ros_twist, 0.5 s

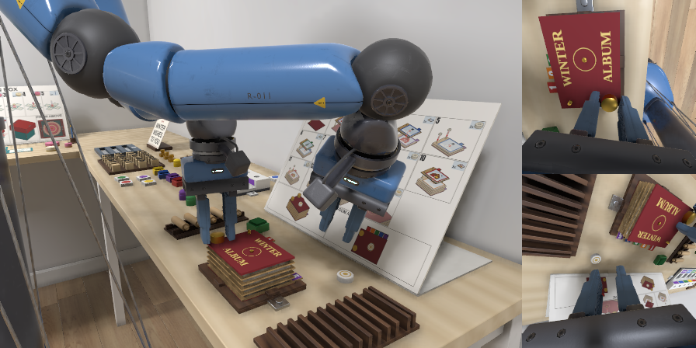R 605 -226 113, -11 49 -86, -88 35 32, 24. L 424 -154 69, 0 0 -100, -93 -36 0, 29. Base. Camera 532 -716 317, -6 96 -26, 100 6 -2

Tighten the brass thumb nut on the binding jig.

right_twist: {linear: {x: 0.000, y: 0.000, z: 0.000}, angular: {x: 0.00, y: 0.00, z: 0.00}}
right_gripper: {position: 0.024}
left_twist: {linear: {x: -0.001, y: 0.001, z: 0.000}, angular: {x: 0.00, y: 0.00, z: 0.04}}
left_gripper: {position: 0.012}
cmd_vel: {linear: {x: 0.000, y: 0.000}, angular: {z: 0.000}}
